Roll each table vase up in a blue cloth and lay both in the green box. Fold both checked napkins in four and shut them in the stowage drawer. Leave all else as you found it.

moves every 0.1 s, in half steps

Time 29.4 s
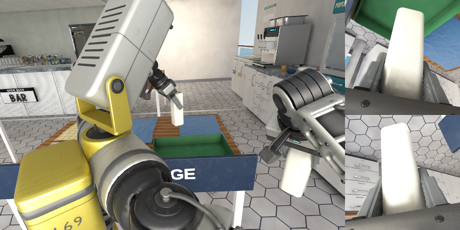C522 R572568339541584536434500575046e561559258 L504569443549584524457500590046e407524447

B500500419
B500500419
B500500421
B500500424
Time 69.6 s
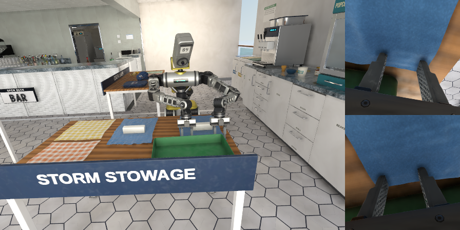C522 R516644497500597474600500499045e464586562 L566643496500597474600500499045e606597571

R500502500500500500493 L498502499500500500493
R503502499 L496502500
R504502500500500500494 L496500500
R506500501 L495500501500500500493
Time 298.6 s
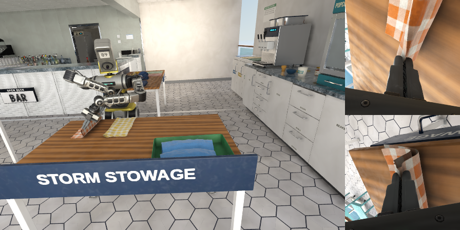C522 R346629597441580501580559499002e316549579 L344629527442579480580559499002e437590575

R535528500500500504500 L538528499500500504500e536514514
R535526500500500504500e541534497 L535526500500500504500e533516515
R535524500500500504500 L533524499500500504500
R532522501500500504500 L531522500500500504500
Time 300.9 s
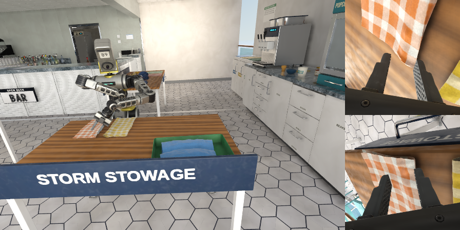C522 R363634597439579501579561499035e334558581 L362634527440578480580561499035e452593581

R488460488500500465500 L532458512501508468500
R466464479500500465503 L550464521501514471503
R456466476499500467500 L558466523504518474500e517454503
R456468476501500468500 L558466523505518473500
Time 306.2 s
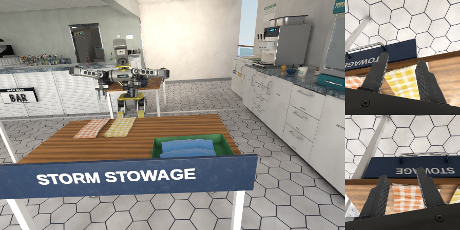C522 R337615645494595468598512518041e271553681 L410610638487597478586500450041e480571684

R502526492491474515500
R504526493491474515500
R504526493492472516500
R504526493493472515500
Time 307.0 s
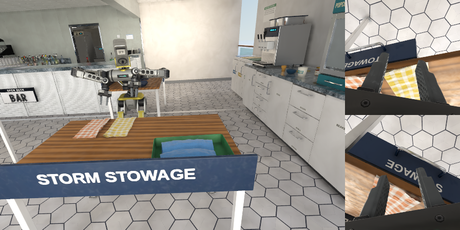C522 R339627642489587453576538552041e277555676 L410610638487597478586500450041e480571684

R505526491492472516500
R507524492491472515500
R504524493491474515500
R504526493492474516500
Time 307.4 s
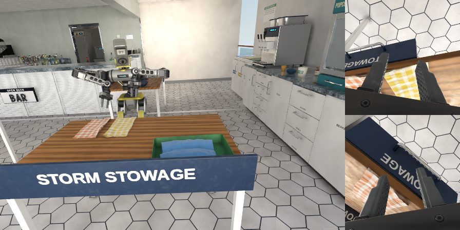C522 R340632640489583445558550564041e280557674 L410610638487597478586500450041e480571684

R507526492493472515500
R507524492492472514500
R504524493491472515500e514504492
R504526493491472515500e517502491
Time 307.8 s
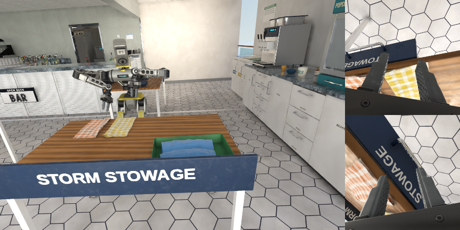C522 R341638638492578438537560571041e283559672 L410610638487597478586500450041e480571684

R508528491491474515500e513510489
R511544478495478513500e513540487
R514562462496480511497e507564485
R515572455494482510500e505578487
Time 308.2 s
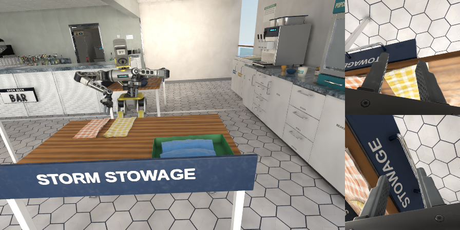C522 R343648633495574433517567573040e286567669 L410610638487597478586500450041e480571684

R517572456494482510500e512574488
R518570457495482509500e512574496
R516566458495484509500e514560497
R508554463497490505500
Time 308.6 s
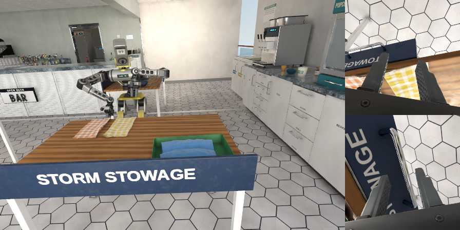C522 R346664623499571430502570571038e289582667 L410610638487597478586500450041e480571684

R503538467499496502500e509534501
R501532468e501538505
R500532469e504534505
R500532469
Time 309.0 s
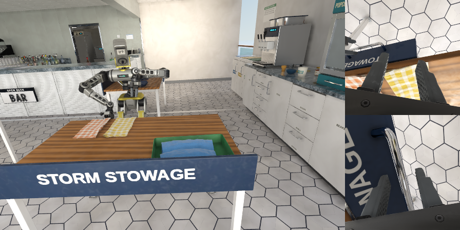C522 R347672616499571429500571571038e291590668 L410610638487597478586500449041e480571684

R501528471
R500516481
hold
hold
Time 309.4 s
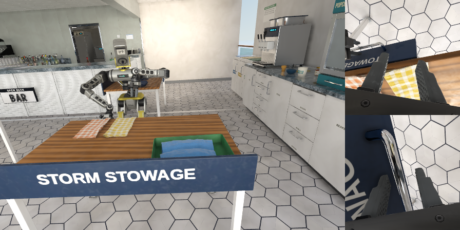C522 R347676612499571429500571571038e293593668 L410610638487597478586500449041e480571684

R500500500500500500487
R500500500
hold
hold
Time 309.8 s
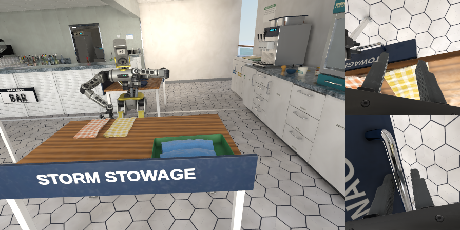C522 R347676612499571429500571571025e292593668 L410610638487597478586500450041e480571684

R500500500500500500475
hold
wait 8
R499506509
R500506512
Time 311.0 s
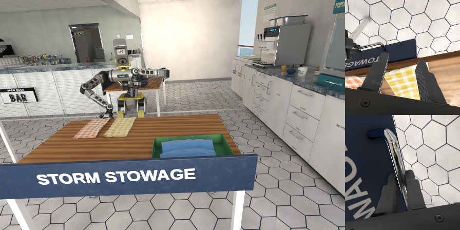C522 R347675612499570429500571570012e292593668 L410610638487597478586500450041e480571684

R501506517
R501506522
R501506526
R499506525
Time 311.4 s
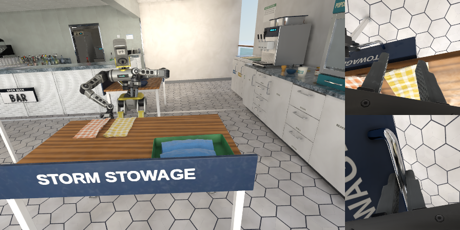C522 R347675615499570429500571570012e292593668 L410610638487597478586500449041e480571684

R500506523
R499506521
R499506521
R500506523
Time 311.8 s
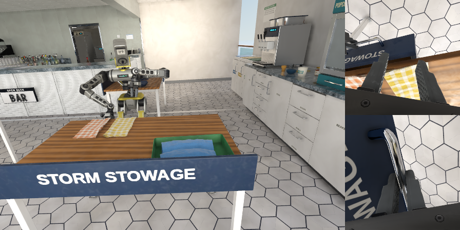C522 R347675618499570429500571570012e291593669 L410610638487597478586500449041e480571684

R499506525
R501506526
R500506519
hold
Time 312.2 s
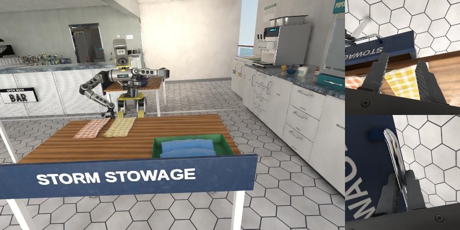C522 R347675622499570429500571570012e290594669 L410610638487597478586500449041e480571684

hold
R500504519e501496498
R500502535
R500502547
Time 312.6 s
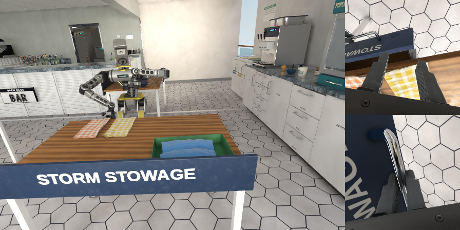C522 R347675625499570429500571570012e289594669 L410610638487597478586500450041e480571684

R499502548
R499502553
R499502556
R500502558e499506502
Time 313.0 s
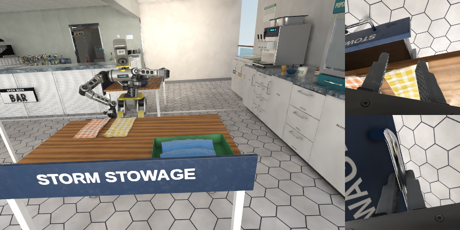C522 R347675637499570429500571570012e288596670 L410610638487597478586500450041e480571684

R499502560
R499502560
R500502558e487536518
R499502556
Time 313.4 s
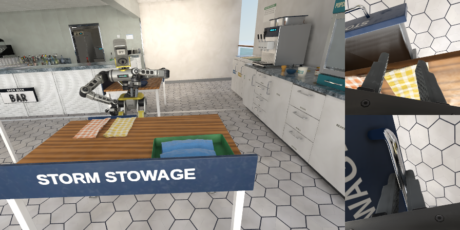C522 R347675650499570429500571570012e287600672 L410610638487597478586500449041e480571684

R499500553
R498502546
R499502541
R500502539
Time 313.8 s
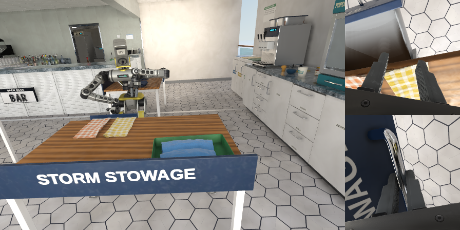C522 R347675660499570429500571570012e287605674 L410610638487597478586500450041e480571684

R498502538
R498500534
R499500529
R499500525e506506501
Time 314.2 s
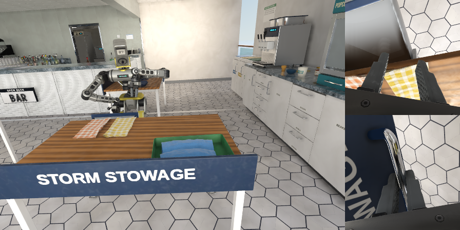C522 R347675666499570429500571570012e288609675 L410610638487597478586500449041e480571684

R499500525e507506500
R498500522
R499502521
R499502518
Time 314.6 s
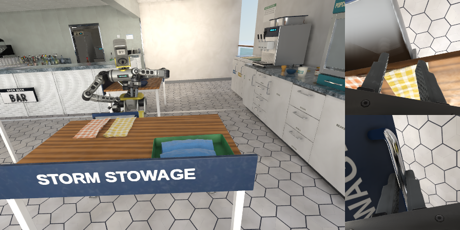C522 R347675671499570429500571570012e289611676 L410610638487597478586500449041e480571684

R499502518e494514510
Re491512511
hold
hold
